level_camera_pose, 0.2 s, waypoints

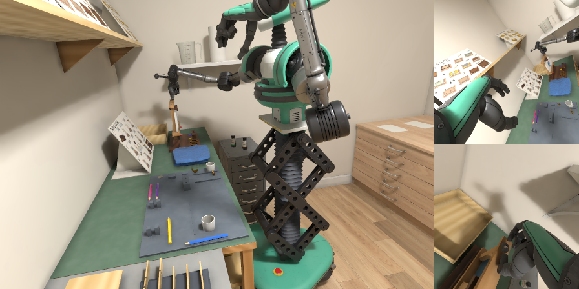R -322 270 1680, -2 100 2, -26 -2 97, 18, tips 17 24 107, 17 70 108, 6 44 73, -10 41 64, -22 40 57. L 42 -11 758, -37 87 33, 63 50 -59, 57, tips 15 -11 124, 23 -83 126, 6 -82 126, -10 -40 66, -21 -39 59. Base. Camera 1315, -3 34 94, 100 8 0
R420567670498600502474498597018t500500500i500500500m500500500r500500500l500500500 L511497440463587533563550441057t500500500i500500500m500500500r500500500l500500500 B500500500

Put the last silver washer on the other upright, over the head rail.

R419562669497600501467498595018r501500501l500500501 Lt500499500
